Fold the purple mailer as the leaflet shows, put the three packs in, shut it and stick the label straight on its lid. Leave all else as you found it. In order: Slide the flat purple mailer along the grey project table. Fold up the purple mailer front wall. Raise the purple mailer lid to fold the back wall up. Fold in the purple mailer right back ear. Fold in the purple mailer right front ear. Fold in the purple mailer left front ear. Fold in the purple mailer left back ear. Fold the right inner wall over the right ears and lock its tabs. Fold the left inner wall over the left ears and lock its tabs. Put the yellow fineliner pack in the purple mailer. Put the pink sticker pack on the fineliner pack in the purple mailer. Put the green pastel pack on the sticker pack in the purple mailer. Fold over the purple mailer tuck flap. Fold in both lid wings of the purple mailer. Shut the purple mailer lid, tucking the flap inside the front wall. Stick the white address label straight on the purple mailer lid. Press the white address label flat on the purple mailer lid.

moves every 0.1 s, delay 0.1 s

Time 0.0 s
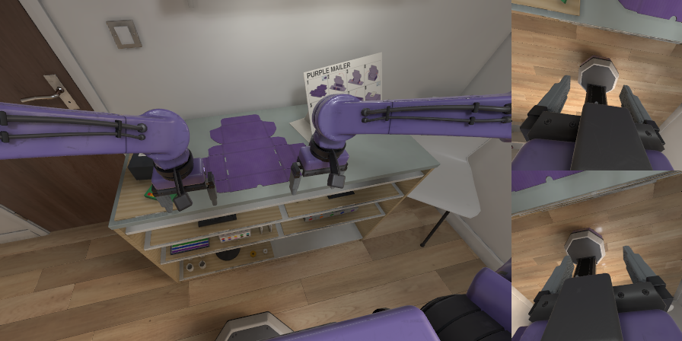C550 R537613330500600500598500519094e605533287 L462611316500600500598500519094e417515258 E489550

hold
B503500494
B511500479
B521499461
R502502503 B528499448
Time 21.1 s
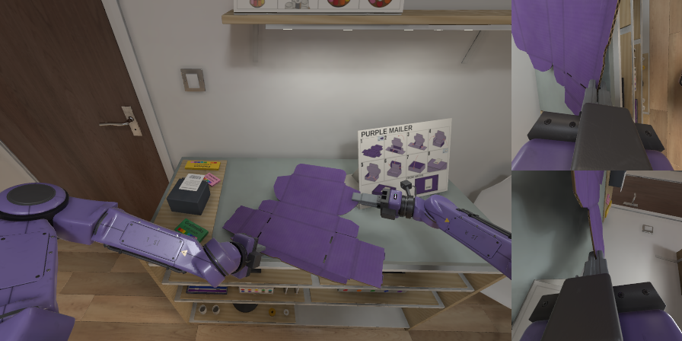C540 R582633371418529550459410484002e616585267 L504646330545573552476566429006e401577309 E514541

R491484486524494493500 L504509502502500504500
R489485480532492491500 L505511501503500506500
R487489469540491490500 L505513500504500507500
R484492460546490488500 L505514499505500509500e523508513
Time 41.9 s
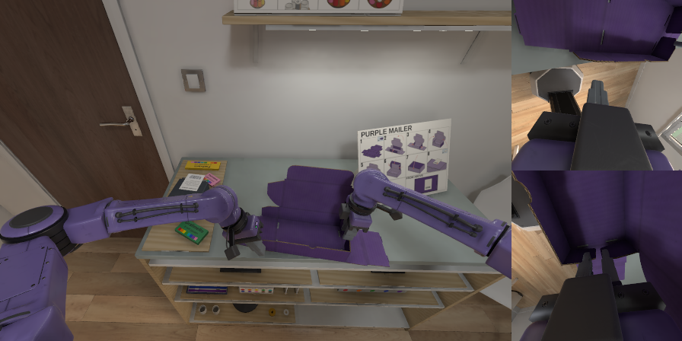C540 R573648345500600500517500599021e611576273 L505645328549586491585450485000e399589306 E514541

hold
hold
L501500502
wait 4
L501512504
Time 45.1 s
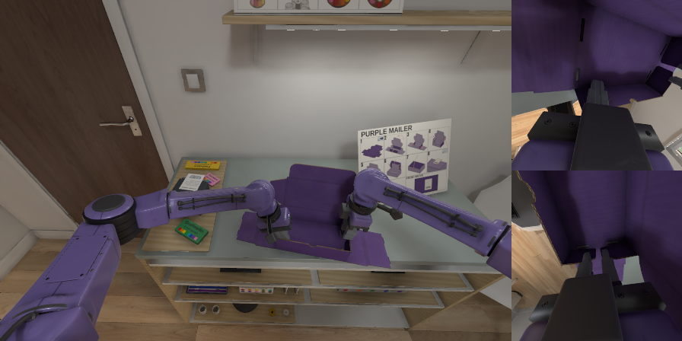C540 R573648345500600500516500599021e611576272 L526655343542590492589457484000e425593318 E514541

L500498501
L496485506e496495500
L490469512e491487500
L485459519501500499500e486484499
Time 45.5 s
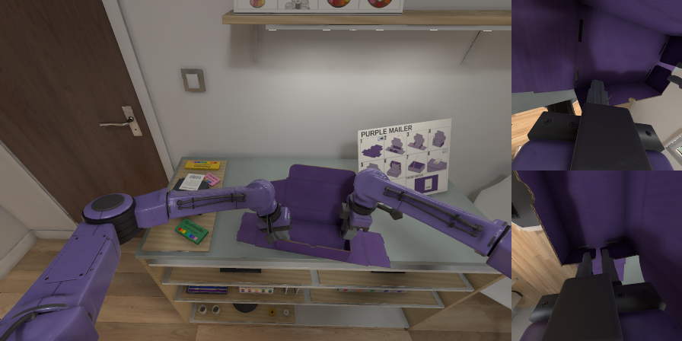C540 R573648345500600500517500599021e611576272 L525653343542590492589457484000e425593318 E514541

L481458525502500498500e484484498
L477469534507501492500e475494493
L472482545511502487500e469505488
L468494553515503482500e464515483
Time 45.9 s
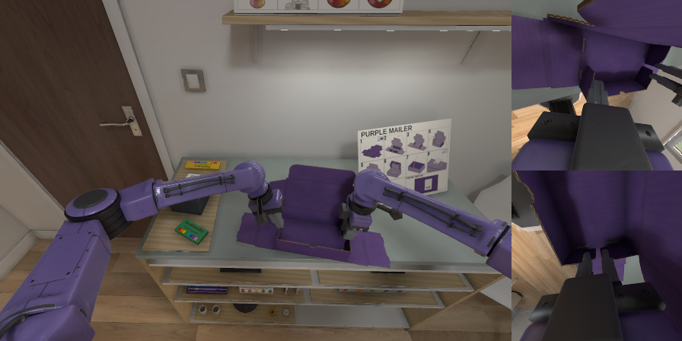C540 R573648345500600500517500599021e611576272 L519641351546589496587454482000e420589317 E514541

L466500558516503479500e467521481
L469506559516502480500e476523483
L476512558515502482500
L490522553511501488500
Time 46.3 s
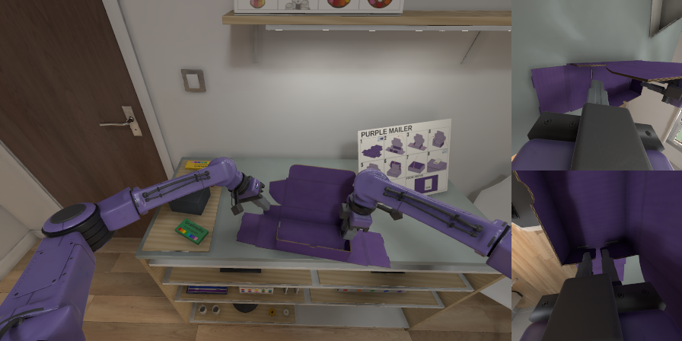C540 R573648345500600500517500599021e612576272 L510641368564577507575440471000e410594312 E514541

L503532545
L511538525503500497500
L512537506e516519500
L505527490
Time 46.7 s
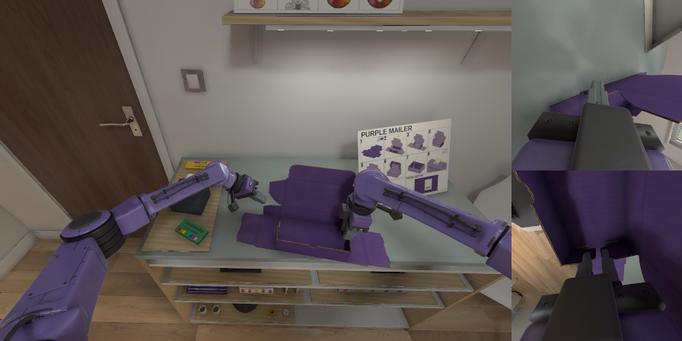C540 R573648345500600500517500599021e611576272 L509651381570570512569437466000e414601312 E514541

L497515482501500500500
L493505478502500500500
L494501476503500500500
L499499473505499502500
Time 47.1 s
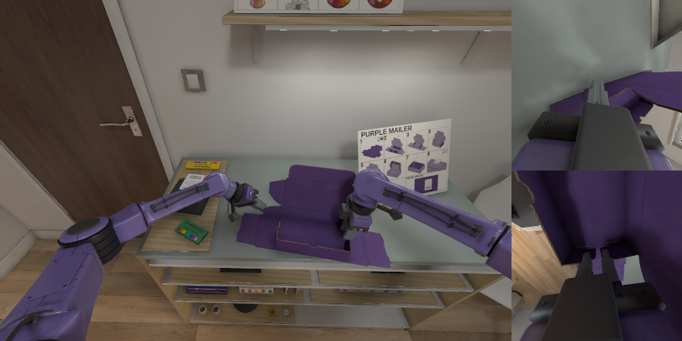C540 R573648345500600500517500599021e611576272 L509655376570570514569437465000e413604310 E514541

L505498472505498504500
L512498472505497506500e491493498
L518499474504497507500
L523499478503497508500
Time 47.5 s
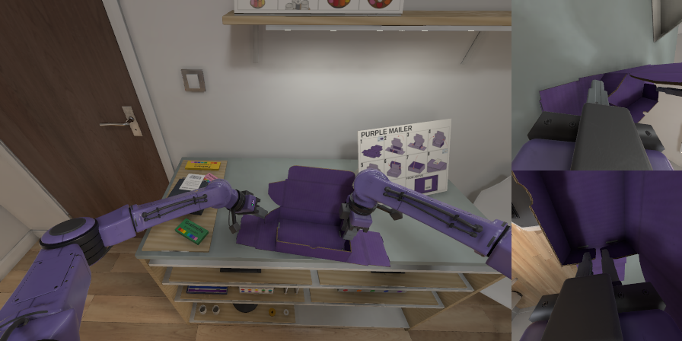C540 R573648345500600500516500599021e611576272 L510655367567572519573442463000e407601308 E514541

L526500482502497508500
L526500486502496508500
L525500490501496508500
L524501494501497508500
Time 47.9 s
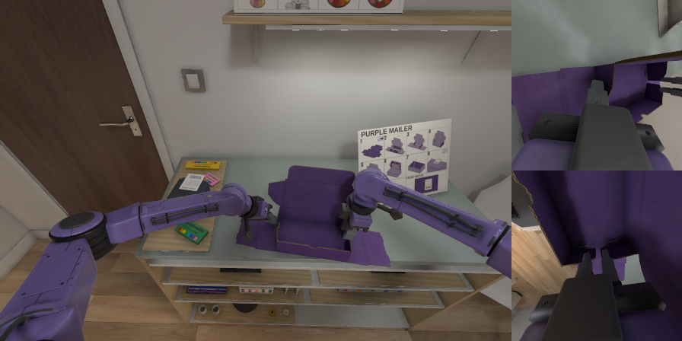C540 R573648345500600500517500599021e611576272 L517654362560576523578449464000e410599311 E514541

L525501498501497507500e527500511
L525501502501498506500e528501510
L524501506501498506500e528501509
L520501509501498505500
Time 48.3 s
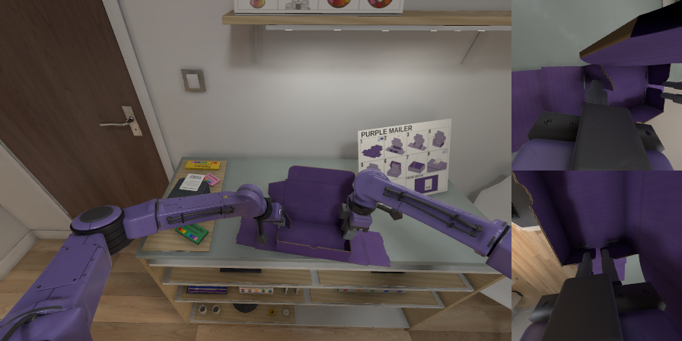C540 R573648345500600500517500599021e611576272 L525655361553581526584457467000e418599314 E514541

L516502510501498505500
L511501508
L506501505
hold
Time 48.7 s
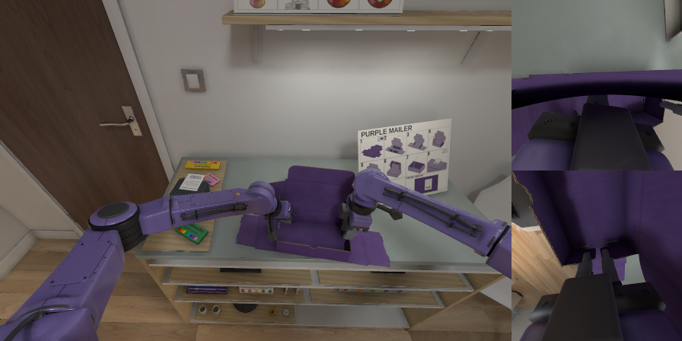C540 R573648345500600500517500599021e611576272 L530655363548583528586461468000e426599317 E514541

L500498501
L494484496
L487469490500500500510
L483461486498499502509e479481499
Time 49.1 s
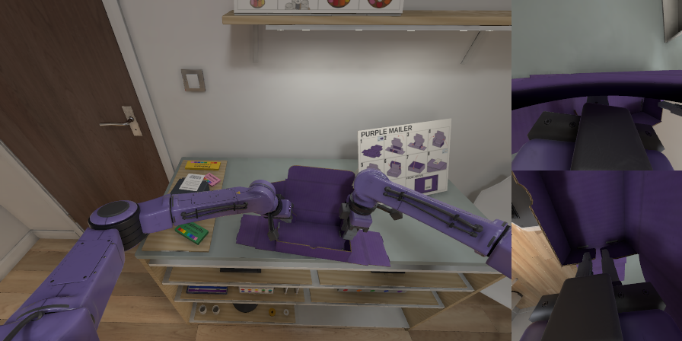C540 R573648345500600500517500599021e611576272 L530654363548583528586461468000e426598317 E514541

L482462484496499506507e484479500
L484475486492498513500
L486488489488497519507
L488499491484496524500
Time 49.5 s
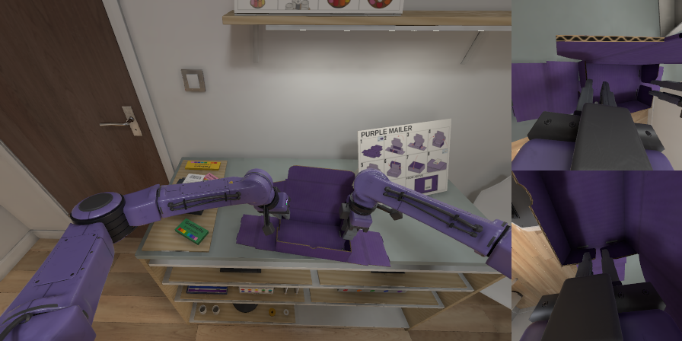C540 R573648345500600500517500599021e612576272 L524643359544586526588464470017e421591317 E514541

L488504491482495527508
L489505491482495528500e546481509
L489504492483495527508e549484507
L492502494487497520500
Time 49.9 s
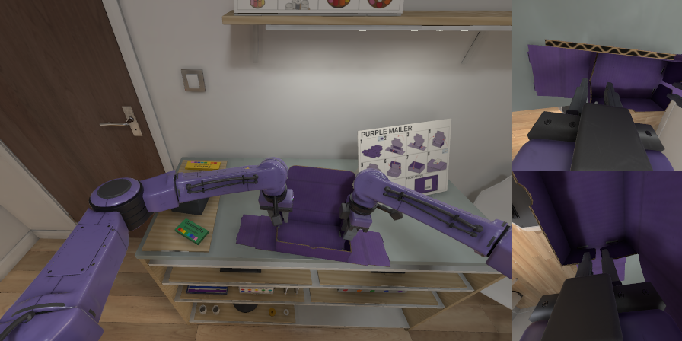C540 R573648345500600500517500599021e611576272 L520643355514599509597488480040e432584321 E514541

hold
L498501499
L500501500499500502500
L500501501
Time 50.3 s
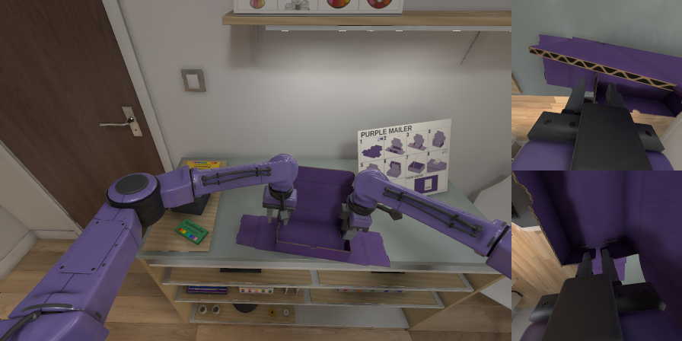C540 R573649345500600500517500599021e611576272 L518644354501600500598499483040e441582322 E514541

hold
hold
L500511501
L501523501500500500497
L501532500e503516499
